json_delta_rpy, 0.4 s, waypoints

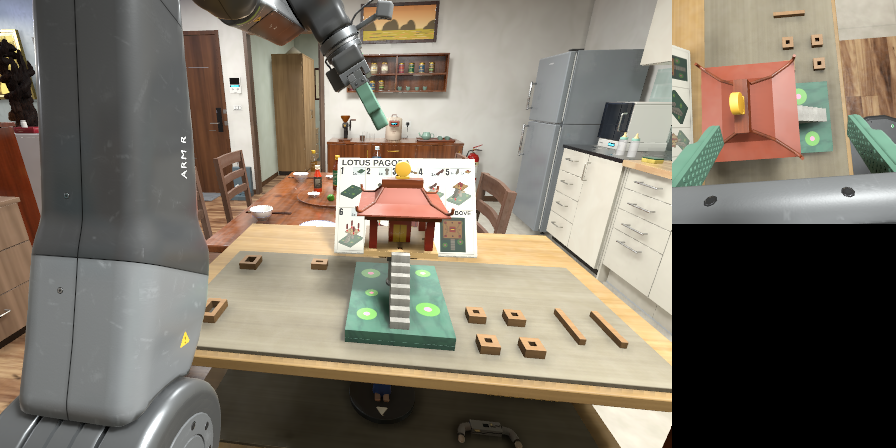R 546 -189 1266, 0 -50 -87, -100 0 0, 110. Base. Camera -97 -183 1299, 93 11 -34, 11 -99 0

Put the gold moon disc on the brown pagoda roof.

{"arm": {"position": {"x": -1.9, "y": 0.5, "z": -7.7}, "rotation": {"roll": -0.3, "pitch": 0.5, "yaw": -0.8}}, "base": {"forward": 0.0, "left": -0.1, "turn_left": 0.0}}
